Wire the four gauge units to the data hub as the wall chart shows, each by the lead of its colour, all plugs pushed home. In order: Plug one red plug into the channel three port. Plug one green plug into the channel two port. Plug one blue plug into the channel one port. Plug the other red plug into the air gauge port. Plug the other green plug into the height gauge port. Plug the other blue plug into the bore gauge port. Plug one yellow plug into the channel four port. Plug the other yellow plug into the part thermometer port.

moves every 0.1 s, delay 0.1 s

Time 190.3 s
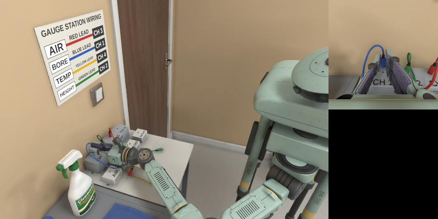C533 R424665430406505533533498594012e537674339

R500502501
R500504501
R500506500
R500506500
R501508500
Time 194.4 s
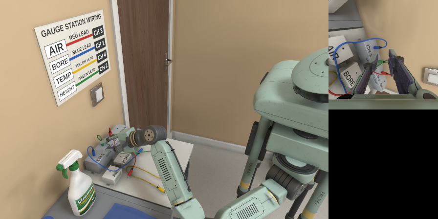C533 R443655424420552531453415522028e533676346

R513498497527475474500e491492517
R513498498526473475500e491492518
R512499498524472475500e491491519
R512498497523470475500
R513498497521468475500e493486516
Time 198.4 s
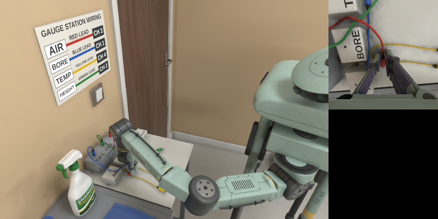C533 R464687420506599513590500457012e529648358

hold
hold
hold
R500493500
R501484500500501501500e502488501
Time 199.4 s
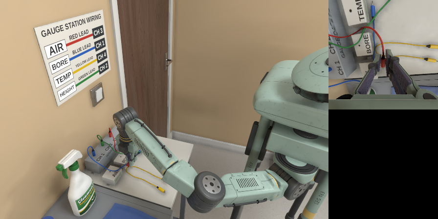C533 R465668420491598517586516451012e534638351

R503485499503519529500
R503495499500522530500
R503500499496524530500
R503502499492525530500e520515467
R503502499488526531500
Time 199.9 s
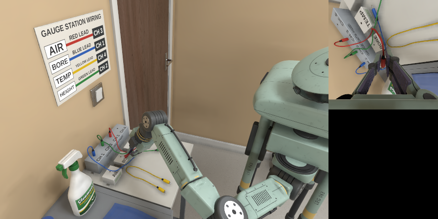C533 R466663420450582528540550423011e545644330

R503502499483526530500
R502503500479526529500e517507480
R502502500476525529500
R502502500474523528500e516495486
R501502500471522527500
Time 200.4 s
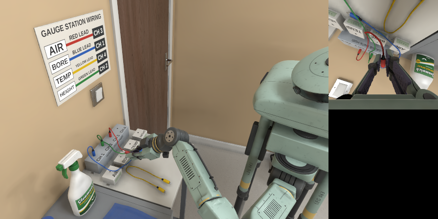C533 R468664420425558532474520405011e554647320

R501502499469521525500
R500502499467520525500e512483495
R498501499467518524500
R496501499465516523500e508476501
R494501499464515522500e505476505
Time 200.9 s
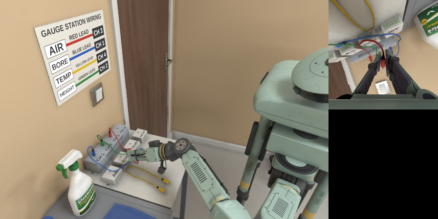C533 R467665419414539533449448432012e559637318

R491501499463515521500e501487504
R488501498462514521500e498496503
R484501497461513521500e496500503
R483501498461512520500e495501504
R482500497461511519500e495499505
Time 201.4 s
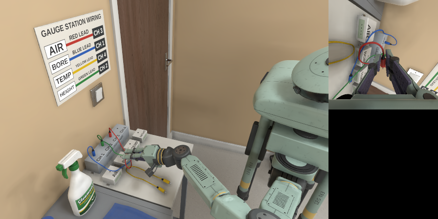C533 R461665419410528533471404500012e558634320

R482500496460511518500e495498505
R481500495460510518500e495499504
R481501494459510518500e495501504
R482501493459510517500e496501504
R483501494459509516500e496500503
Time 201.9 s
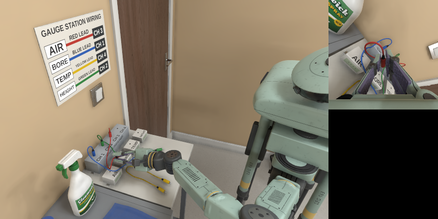C533 R451666416408521533509430571012e556633322

R486503494461508515500e496501503
R489506495465508514500e497503502
R493510495473506510500e498505500
R496512497479504508500e497503501
R499510499488503505500
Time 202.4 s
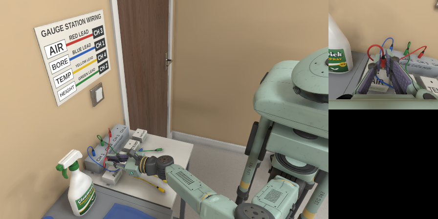C533 R444669413407520532531488594012e554635324

R500507500494501502500
R500504499
hold
hold
hold
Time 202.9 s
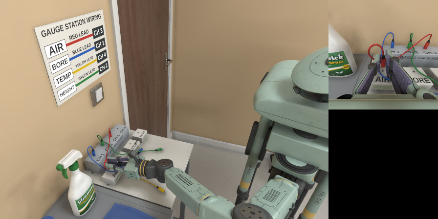C533 R444672413407519532532498595012e554635324

R500502500499501498500e500499501
R500504500498501497500e500498501
R500505500e499503500
R500506501e498510498
R500508501e498512497
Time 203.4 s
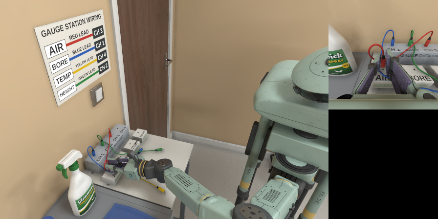C533 R444674413408523533533499594012e553636324

R500509500e498510498
R500513500499500499500e498507499
R500515500499500497500
R500516500
R500517500499500496500
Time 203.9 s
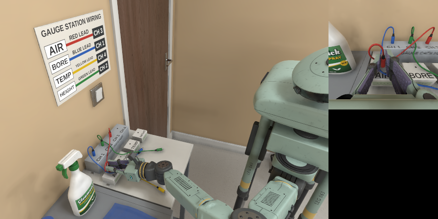C533 R444677413408522532533499594012e552640323

R500514500
R500512500
R500506499500500498500
R501500499501500499500
R501499500
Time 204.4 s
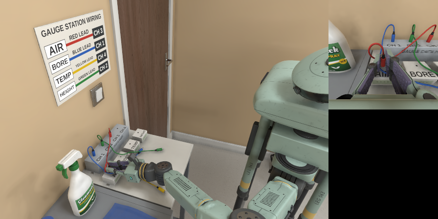C533 R444677413408523532533499594011e552640323

R501499500500500500500
hold
hold
R501499500500500500516
hold
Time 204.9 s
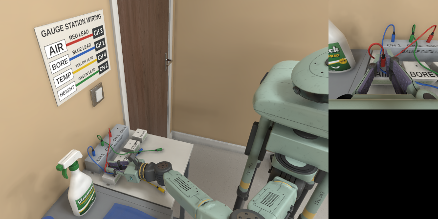C533 R444677413408523532533499594012e552640323

hold
hold
hold
hold
hold
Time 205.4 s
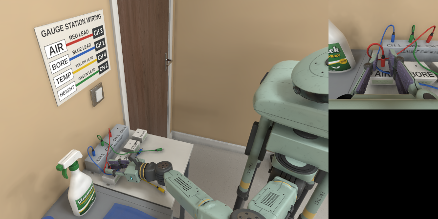C533 R444677413408523532533499594028e553639323

R503499498
R508498497500500499500
R514493495500500497500
R518488494500500493500e516477495
R519487498501499487500e516463503
R518489504501498482500e515445518
